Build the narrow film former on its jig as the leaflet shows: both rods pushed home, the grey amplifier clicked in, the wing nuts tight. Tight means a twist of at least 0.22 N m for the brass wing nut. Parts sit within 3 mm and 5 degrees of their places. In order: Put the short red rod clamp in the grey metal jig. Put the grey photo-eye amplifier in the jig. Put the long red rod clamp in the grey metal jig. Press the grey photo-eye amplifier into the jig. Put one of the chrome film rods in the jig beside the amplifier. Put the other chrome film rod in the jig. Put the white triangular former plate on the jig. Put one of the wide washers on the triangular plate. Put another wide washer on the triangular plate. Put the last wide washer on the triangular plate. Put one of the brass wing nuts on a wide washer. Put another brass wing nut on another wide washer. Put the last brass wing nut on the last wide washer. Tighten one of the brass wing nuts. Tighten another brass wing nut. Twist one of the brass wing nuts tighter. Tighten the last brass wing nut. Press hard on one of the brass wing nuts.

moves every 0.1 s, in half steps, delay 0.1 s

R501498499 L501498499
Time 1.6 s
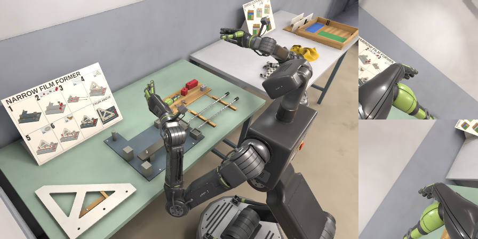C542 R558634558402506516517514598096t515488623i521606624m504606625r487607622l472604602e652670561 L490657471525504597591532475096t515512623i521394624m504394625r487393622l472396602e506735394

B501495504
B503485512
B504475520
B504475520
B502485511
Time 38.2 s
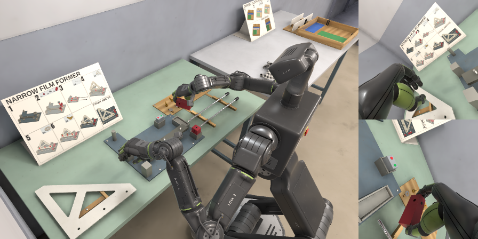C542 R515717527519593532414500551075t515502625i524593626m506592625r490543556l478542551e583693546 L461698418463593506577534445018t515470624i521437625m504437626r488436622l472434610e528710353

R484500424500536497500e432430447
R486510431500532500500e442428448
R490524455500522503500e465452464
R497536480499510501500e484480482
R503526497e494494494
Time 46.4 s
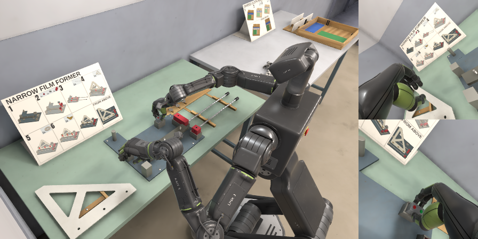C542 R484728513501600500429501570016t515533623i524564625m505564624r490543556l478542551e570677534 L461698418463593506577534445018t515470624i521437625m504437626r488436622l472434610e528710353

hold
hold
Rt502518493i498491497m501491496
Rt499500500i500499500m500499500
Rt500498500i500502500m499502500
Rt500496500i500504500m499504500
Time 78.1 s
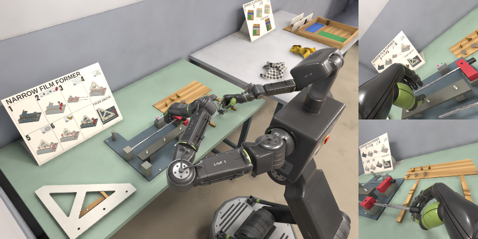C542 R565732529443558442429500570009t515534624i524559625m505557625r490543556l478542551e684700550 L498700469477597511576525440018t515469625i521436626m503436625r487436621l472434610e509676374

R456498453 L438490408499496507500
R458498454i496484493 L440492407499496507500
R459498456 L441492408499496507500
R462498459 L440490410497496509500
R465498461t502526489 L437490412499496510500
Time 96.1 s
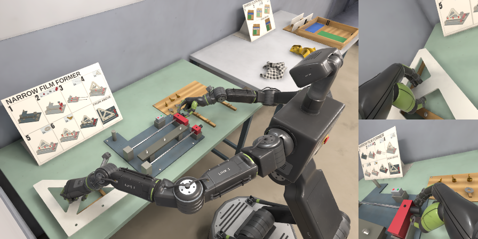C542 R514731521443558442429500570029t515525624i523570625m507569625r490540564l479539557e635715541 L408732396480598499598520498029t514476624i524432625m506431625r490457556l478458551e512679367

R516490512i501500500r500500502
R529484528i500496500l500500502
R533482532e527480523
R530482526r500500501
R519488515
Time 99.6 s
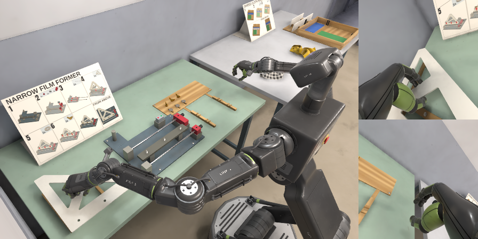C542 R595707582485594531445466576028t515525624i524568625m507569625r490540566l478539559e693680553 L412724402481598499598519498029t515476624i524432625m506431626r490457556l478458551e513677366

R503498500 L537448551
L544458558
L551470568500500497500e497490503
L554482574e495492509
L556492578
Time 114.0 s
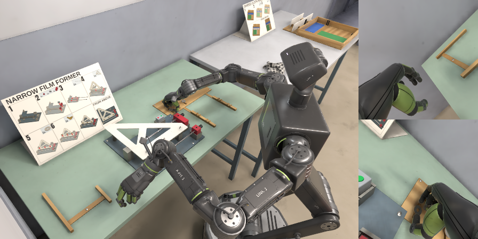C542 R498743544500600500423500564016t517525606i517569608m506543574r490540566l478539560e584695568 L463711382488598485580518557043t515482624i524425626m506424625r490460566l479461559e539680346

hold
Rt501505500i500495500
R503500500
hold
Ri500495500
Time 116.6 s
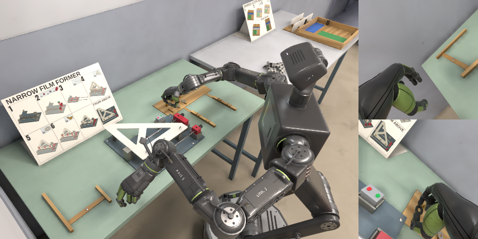C542 R495724533487599504419487558009t518530607i518563608m506544565r490542558l479541552e579691567 L463711382488598485580518557043t515482624i524425626m506424625r490460566l479461559e539680346

R481440413503484520500
R477456409502484516500
R475466404500482511500
R473482400500480506500
R472490399500480503500
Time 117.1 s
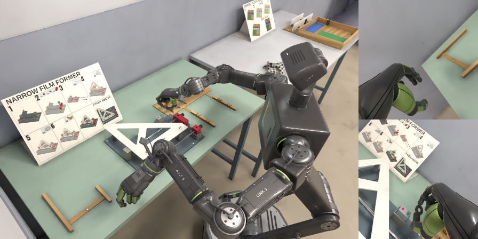C542 R487713505474597501413476542009t518530607i518563608m506544565r490542558l479541552e566691557 L463711382488598485580518557043t515482624i524425626m506424625r490460566l479461559e539680346

R472496399500480503500e446502441
R473498400499480501500e452498443
R473498400499480501500e455498440
R473500400499482499500e456498433
R472502402500482494500
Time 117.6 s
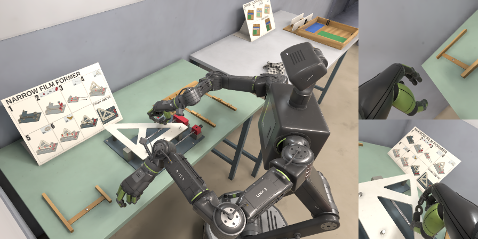C542 R479713478475597496406477526009t518530607i518563608m506544565r490542558l479541552e552691540 L463711382488598485580518557043t515482624i524425626m506424625r490460566l479461559e539680346

R474506409503482489500
R474510414504482484500
R474512420505484480500
R476514427505486477500
R480518434505488477500
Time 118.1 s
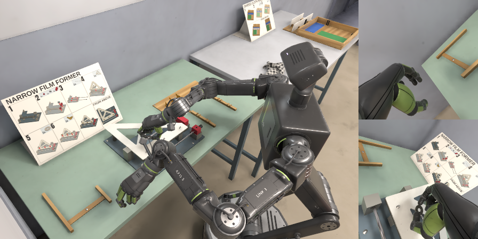C542 R473717457492600498401492512009t518530607i518563608m506544565r490542558l479541552e543688518 L463712382488598485580518557043t515482624i524425626m506424625r490460566l479461559e539680346

R488524455504492484500
R495530476503496491500
R500522494
R503506500500498500500
Re499494501
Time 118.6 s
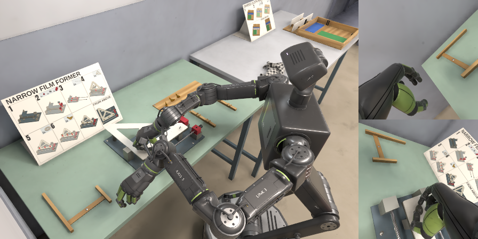C542 R471722451500600501400500508009t518530607i518563608m506544565r490542558l479541552e541688509 L463711382488598485580518557043t515482624i524425626m506424625r490460566l479461559e539680346

R501498501
hold
hold
R504506504
R506514506499500501500
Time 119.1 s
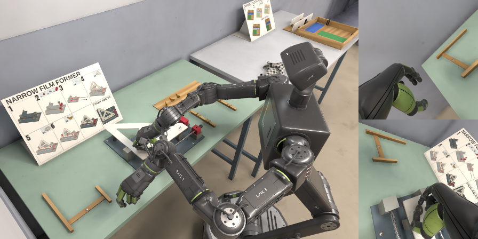C542 R471724451500600501400500508009t518530607i518563608m506544565r490542558l479541552e541687510 L463711382488598485580518557043t515482624i524425626m506424625r490460566l479461559e539680346

R506512506
hold
R503498500
hold
hold
R503504503
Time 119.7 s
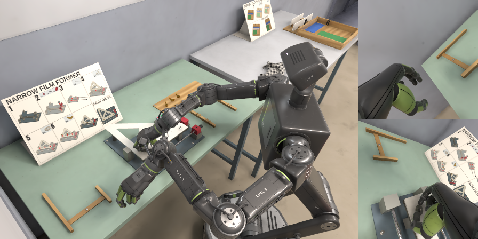C542 R471725451500600500400500508009t518530607i518563608m506544565r490542558l479541552e542689510 L463711382488598485580518557043t515482624i524425626m506424625r490460566l479461559e539680346

R504510501
R504514501
R501512501
R501506501
hold
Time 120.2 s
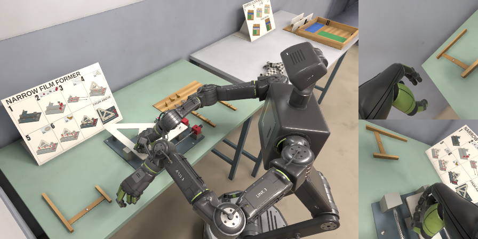C542 R471728451500600500400500508009t518530607i518563608m506544565r490542558l479541552e542690510 L463711382488598485580518557043t515482624i524425626m506424625r490460566l479461559e539680346

Rr500501500
Rt499501499i500497499m500500501r500501501l500500501
Ri500498499r500500501
Rt500501500i500499500
R503500503t500499500i500501500m500500499r500499499l500500499
Rt500496501i500503500m500500499r500500499
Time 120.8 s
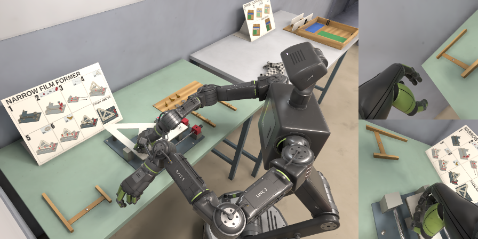C542 R471728451500600500400500508009t517529607i518563608m506544565r490542558l478541553e542690510 L463711382488598485580518557043t515482624i524425626m506424625r490460566l479461559e539680346

Ri500504500
Rt500497500
Rt500498500
Rt500498500
R503494503t500497500i500503501
R506472508500502503500i499503501
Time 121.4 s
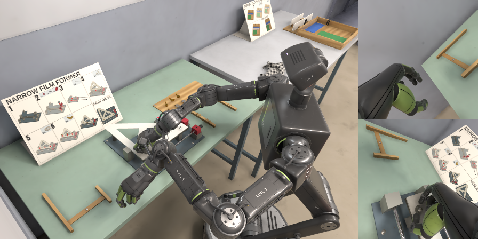C542 R471727451500600500400500508017t518525606i518568608m506544565r490542558l478541552e542690511 L463711382488598485580518557043t515482624i524425626m506424625r490460566l479461559e539680346

R510450521497504509500t500499500m500500501l501500501
R521444548495508520500t500501500m500499505r500498503l501498503
R531452571492512528500m500500506r500497504l501497503e523506591
R538462588491514533500i500499500m500500506r500499506l500499505
R539468595492514531500m500500505
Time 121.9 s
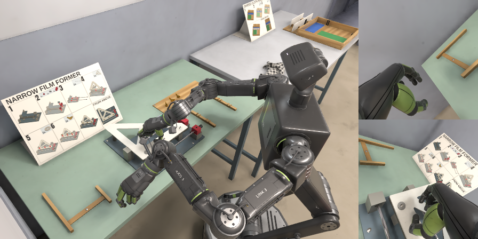C542 R477715467477597496404478518016t518525606i517569608m506544571r490539563l478539557e547691529 L463711382488598485580518557043t515482624i524425626m506424625r490460566l479461559e539680346

R541474599494516524500r500501503
R541480602498518517500r500500502l501500502e552506588
R541488605499518510500t499500500m500500501r500500502e553500578
R539494607502518504500e554498571
R539496607503520500500e555494567
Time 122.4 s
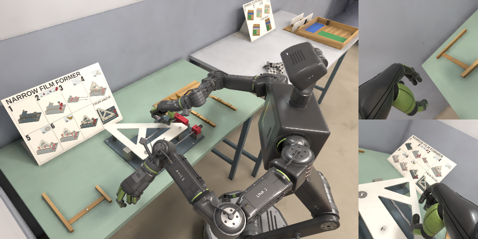C542 R487711495465594499412467533016t517525606i517568608m506543574r490540566l479539559e561693551 L463711382488598485580518557043t515482624i524425626m506424625r490460566l479461559e539680346

R539498607501520499500e558492561
R539498607501518499500e564492558
R539500604503518497500e565486556
R538506602501518496500
R535512597501518493500
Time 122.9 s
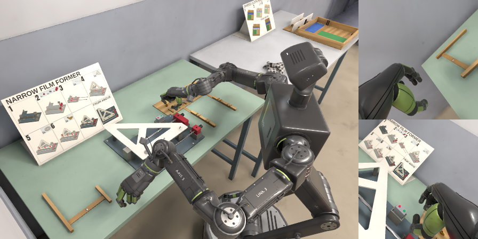C542 R497712523467594506418469547016t517525606i517568608m506543574r490540566l479539559e579690567 L463711382488598485580518557043t515482624i524425626m506424625r490460566l479461559e539680346

R533526590498516487500
R529536586497514483500
R525546579495512479500
R522552570494512478500
R521558565492512476500e527492512
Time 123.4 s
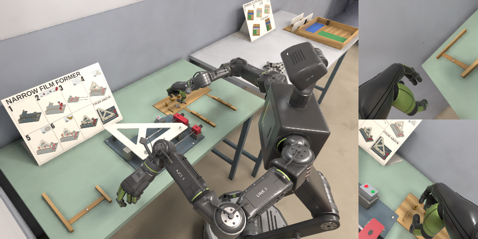C542 R505725544485599504420486558016t517525606i517568608m506543574r490540566l479539559e592688574 L463711382488598485580518557043t515482624i524425626m506424625r490460566l479461559e539680346

R520558560492510476500
R517548552494508480500
R512538539495508485500
R508520521498504490500
hold
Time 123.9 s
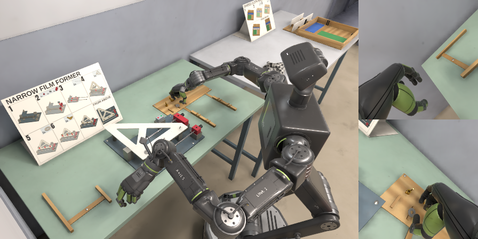C542 R509735555500600500423500564016t517525606i517568608m506543574r490540566l479539559e596687575 L463711382488598485580518557043t515482624i524425626m506424625r490460566l479461559e539680346

hold
hold
hold
R501514499
R503528500
R504530498
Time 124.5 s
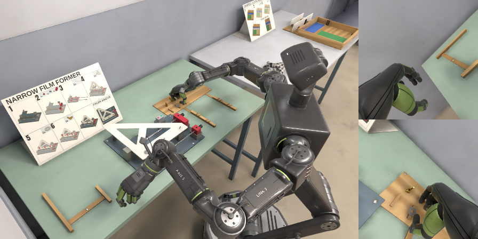C542 R509739555500600501423500564016t517525606i517568608m506543574r490540566l479539559e596688575 L463711382488598485580518557043t515482624i524425626m506424625r490460566l479461559e539680346

R503524497
R501518499
R501516499
hold
hold
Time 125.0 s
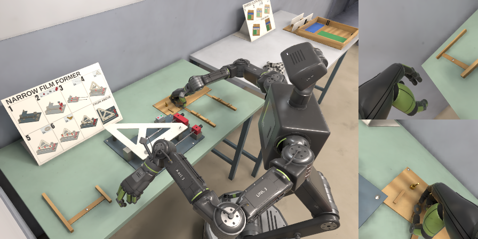C542 R509743554500600501423499564016t517525606i517568608m506543574r490540566l479539559e596690575 L463711382488598485580518557043t515482624i524425626m506424625r490460566l479461559e539680346

Rt501505500i501495500
hold
hold
Ri500495500
Rt500497500i499500500
R503502500t500500499i500498499m500500499r500500499l500500499
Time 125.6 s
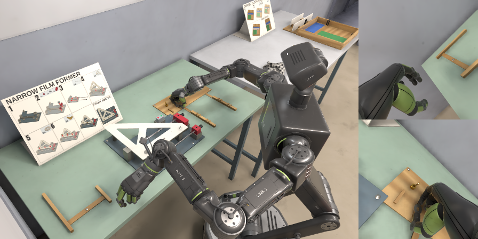C542 R508743554500600501423499564009t518529607i518563608m506543574r490540566l479539559e596690575 L463711382488598485580518557043t515482624i524425626m506424625r490460566l479461559e539680346

R503500500t500502498i501497498m500500497r500500497l500500497
R503494500t500504499i501496499
R503486500t500503499m500500497r500500497l501500497
R501474499m500500497r500500497l501501498
R501466499m500500497l501501498
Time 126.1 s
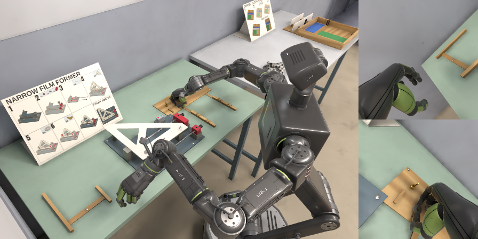C542 R509741554500600501423500564009t518529606i518563608m506544570r490540562l479539556e596689575 L463711382488598485580518557043t515482624i524425626m506424625r490460566l479461559e539680346

R501466499i500495498m500500497r500500497l500500498
R503470500
R503480500m500500497r500501498l500501498
Rt499501499i501496498m500501498l500501499
Rt499500499m500501500r500502500l500501500
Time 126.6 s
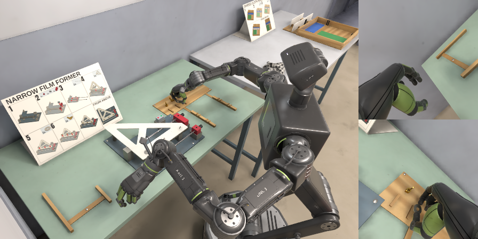C542 R509735554500600501423500564009t518530606i518563608m506544566r490541559l479540553e596688575 L463711382488598485580518557043t515482624i524425626m506424625r490460566l479461559e539680346

Rl500500501
Ri500497499m500500502r500500501
Rl500500501
hold
R501498499
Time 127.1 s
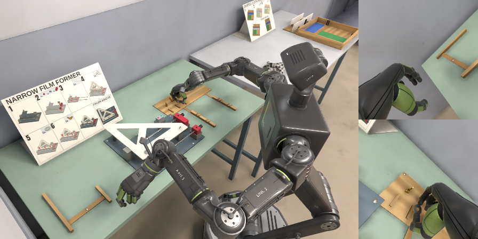C542 R509735554500600501423500564010t518529606i518563608m506544567r490541560l478540554e596688575 L463711382488598485580518557043t515482624i524425626m506424625r490460566l479461559e539680346

hold
R501498499
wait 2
R501478482502500507500
R496456463503500514500
R493434446506498520500
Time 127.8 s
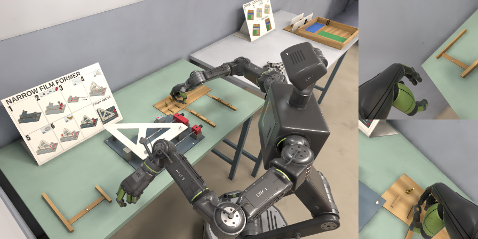C542 R508729549493600502423493563010t518529606i518563608m506544567r490541560l478540554e595688575 L463711382488598485580518557043t515482624i524425626m506424625r490460566l479461559e539680346

R491426434506498522500e470492491
R490428421506498522500
R487440415505498518500
R484454407500496514500
R482468403499496510500
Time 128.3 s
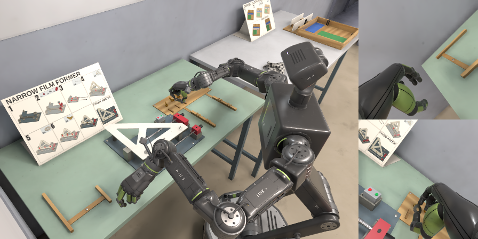C542 R504715530477597506424479561010t518529606i518563608m506544567r490541560l478540554e583688570 L463711382488598485580518557043t515482624i524425626m506424625r490460566l479461559e539680346

R480482399497496506500e419514445
R480494399496496502500e422512440
R480498399494496500500e426512435
R482498397494496500500e430512428
R479502400494496497500e436508425
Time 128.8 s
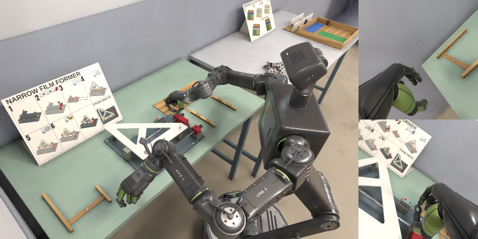C542 R497712499475597500422480559010t518529606i518563608m506544567r490541560l478540554e562692553 L463711382488598485580518557043t515482624i524425626m506424625r490460566l479461559e539680346

R479506403496496493500e440504421
R481512410498496484500e446502421
R481516416501498479500e448498415
R481522424502498474500e456490419
R484526432502498474500e463476429
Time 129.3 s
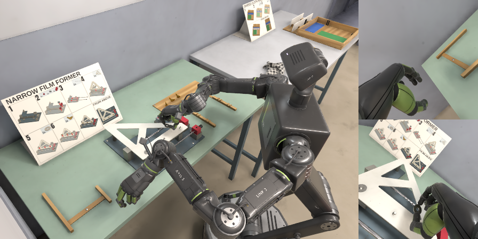C542 R492717478490600500419492557010t518529606i518563608m506544567r490541560l478540554e548692531 L463712382489598485580518557043t515482624i524425626m506424625r490460566l479461559e539680346

R490530455501498482500e478482454
R495534479500498492500e491492480
R500524494t499502500i501496499
hold
R504498501500500500500i501496498r500500501
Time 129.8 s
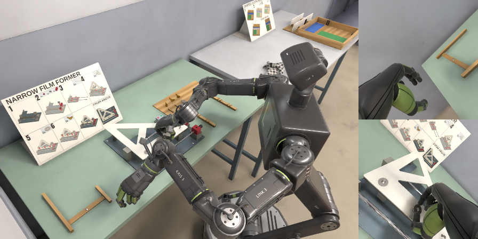C542 R491724471499600500418499557010t517529607i518562608m506544568r490541560l478540554e545689525 L463711382488598485580518557043t515482624i524425626m506424625r490460566l479461559e539680346

hold
hold
hold
hold
R502496504
hold
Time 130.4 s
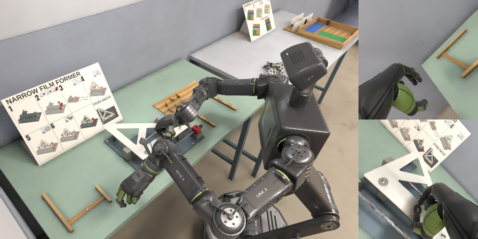C542 R491723472500600501418499557010t517529608i518562608m506544568r490541561l478540554e545689525 L463711382488598485580518557043t515482624i524425626m506424625r490460566l479461559e539680346

hold
hold
R500504503
R499508504
R500506503499500499500
hold
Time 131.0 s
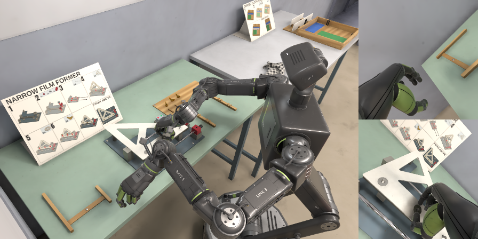C542 R490725472500600500418500557010t517529608i518562608m506544568r490541561l478540554e545690525 L463711382488598485580518557043t515482624i524425626m506424625r490460566l479461559e539680346

hold
R503504503
R503512503
R503514503
R501512501
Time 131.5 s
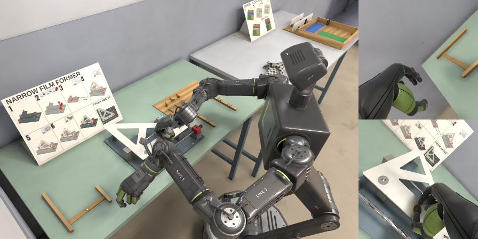C542 R490727472500600500418500557010t517529608i518562608m506544568r490541561l478540554e546691526 L463711382488598485580518557043t515482624i524425626m506424625r490460566l479461559e539680346

R501506501
Rt500502498i500497499
hold
hold
Rt500501499i500498499
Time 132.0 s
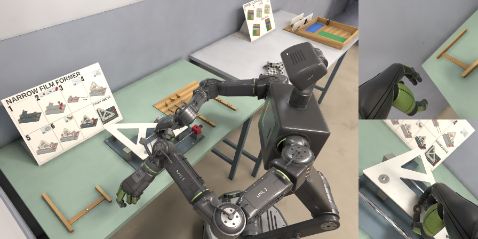C542 R490728472500600500418500557010t518529607i518563608m506544568r490541561l478540554e546691526 L463711382488598485580518557043t515482624i524425626m506424625r490460566l479461559e539680346

Rt499500500i501500500
Rt499498500i500502500
Rt499495501i499504500
Ri499504500
Rt500497500
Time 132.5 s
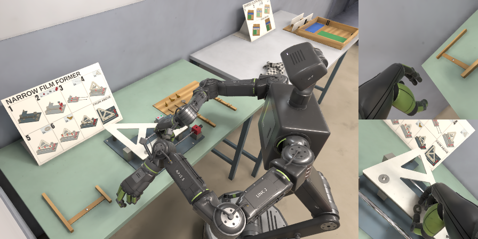C542 R490728472500600500418500557015t517525607i517566608m506544568r490541561l478540554e546691526 L463711382488598485580518557043t515482624i524425626m506424625r490460566l479461559e539680346

hold
hold
R504484504500500503500t500498500i500502500
R507460513500500506500i500503501
R514444532499502516500t500501500i500502500m500500502r500500502l500500502
R523446557496502527500m500499504r500499503l500499503e524486567
